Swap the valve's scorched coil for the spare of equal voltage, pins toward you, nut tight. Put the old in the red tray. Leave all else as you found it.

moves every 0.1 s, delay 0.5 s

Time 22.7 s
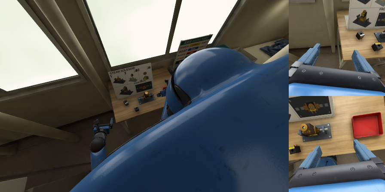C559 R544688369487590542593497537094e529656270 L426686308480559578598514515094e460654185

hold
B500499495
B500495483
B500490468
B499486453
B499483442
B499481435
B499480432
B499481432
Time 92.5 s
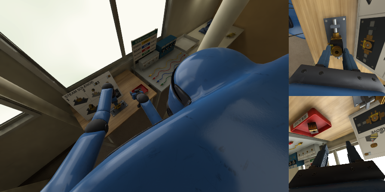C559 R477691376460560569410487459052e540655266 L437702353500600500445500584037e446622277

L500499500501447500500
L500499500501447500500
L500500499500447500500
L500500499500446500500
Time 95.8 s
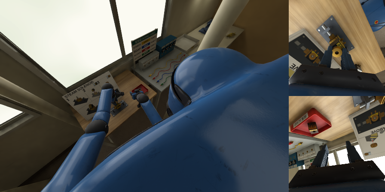C559 R477691377460560569410487459052e540655266 L436702353500600500482500402028e446623276

L501500500500553500500
L501500500500553500500
L501500500500554501500
L501500500500554500500
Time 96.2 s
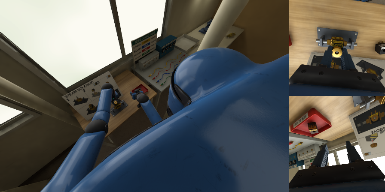C559 R477691377460560569410487459052e540655266 L436702353500600500416500445028e446623276

L501500500500553500500
L501500500500553500500
L501500500500554500500
L501500500500554500500
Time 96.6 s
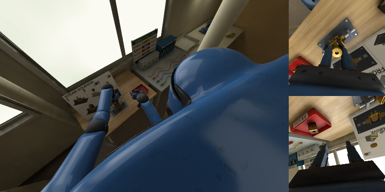C559 R477691377460560569410487459052e540655266 L437702353500600500403500523028e446623276

L501500500500554500500
L501500500500553500500
L501500500500553500500
L501500500500554500500
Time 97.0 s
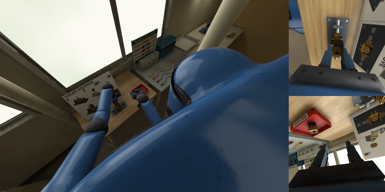C559 R477691377460560569410487459052e540655266 L437702353500600500450500586028e446623277

L501500500500554500500
L501500500500553500500
L501500500500541500500
L501500500500520500500
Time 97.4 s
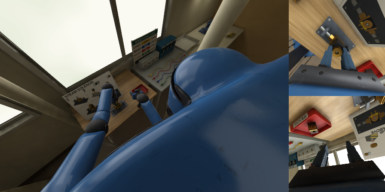C559 R477691377460560569410487459052e540655266 L437703353500600500528500596028e446623277

hold
hold
L501500500500500500515
L501500500500500500509
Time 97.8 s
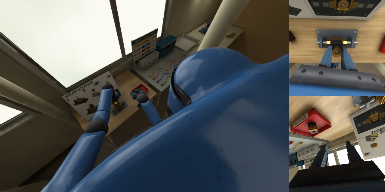C559 R477691377460560569410487459052e540655266 L437703353500600500588500548028e446623277

hold
hold
L500499500
hold
L499500499500496500500
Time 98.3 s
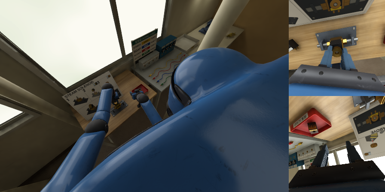C559 R477691377460560569410487459052e540655266 L437703353500600500593500538028e446622277

L499500499500477500500
L500500500500457500500
L500500500500448500500
L501499500500447500500
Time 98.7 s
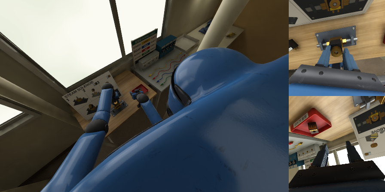C559 R477691376460560569410487459052e540655266 L437702353500600500592500538037e446622277

L500499500500447500500
L500500500500446500500
L500500500500446500500
L500500500500447500500
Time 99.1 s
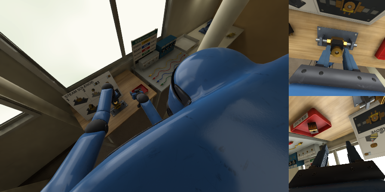C559 R477691377460560569410487459052e540655266 L437703353500600500567500574037e446623277

L500500500500447500500
L500499500500446500500
L500499500500446500500
L500500499500447500500
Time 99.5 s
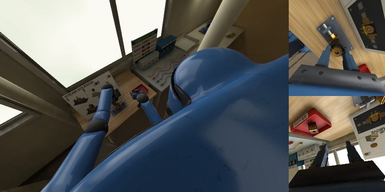C559 R477691376460560569410487459052e540655266 L436703353500600500493500600037e446622277

L500500499500447500500
L500500500500446500500
L500500500500446500500
L500499500500446500500
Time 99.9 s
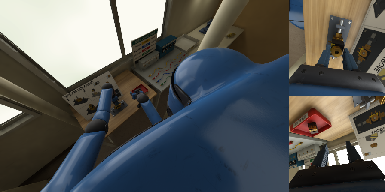C559 R477691376460560569410487459052e540655266 L436702353500600500422500563037e446622277

L500499500500447500500
L500500500500447500500
L500500499501447500500
L500499500501446500500
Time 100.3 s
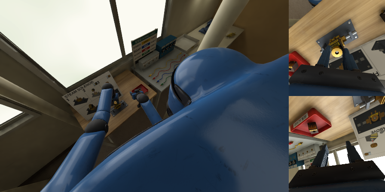C559 R477691377460560569410487459052e540655266 L436703353500600500401500487037e446622277

L500500500500446500500
L500500500500447500500
L501500500500447500500
L501500500500447500500
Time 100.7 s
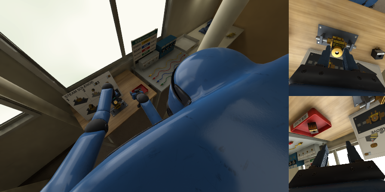C559 R477691376460560569410487459052e540655266 L436703353500600500441500419037e446622277

L500499500500447500500
L500499500501450500500
L500499500501469500500
L500500499500489500500
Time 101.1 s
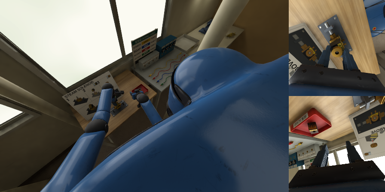C559 R477691377460560569410487459052e540655266 L436703353500600500518500402037e446622277

hold
hold
L500500500500500500463
hold
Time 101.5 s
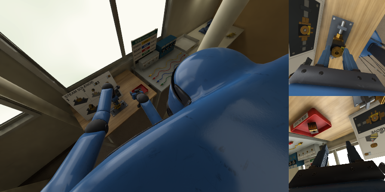C559 R477691376460560569410487459052e540655266 L437702353500600500580500440037e446622277

hold
hold
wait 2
L500500499500504500500
L500500499500523500500
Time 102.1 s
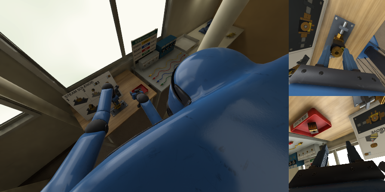C559 R477691376460560569410487459052e540655266 L437703353500600500583500444037e446623276

L500500500500543500500
L500500500500552500500
L500500500500553500500
L500500500500553500500
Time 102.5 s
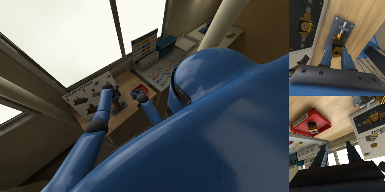C559 R477691376460560569410487459052e540655266 L437703353500600500582500443029e446623277

L500500500500554500500
L500500500500554500500
L500500500500553500500
L500500500500553500500
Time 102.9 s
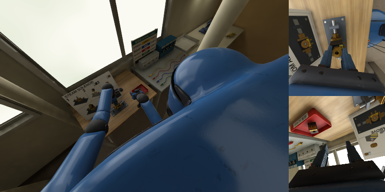C559 R477691377460560569410487459052e540655266 L436703353500600500532500405029e446623277

L500500500500554500500
L500500501500554500500
L500500501500554501500
L500500501500553501500
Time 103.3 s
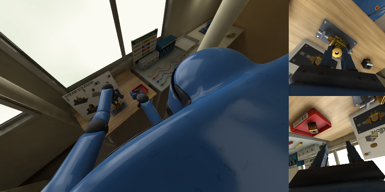C559 R477691377460560569410487459052e540655266 L437703353500600500454500411029e446623276

L500500501500554500500
L500500501500554500500
L501500501500553501500
L501500501500553500500
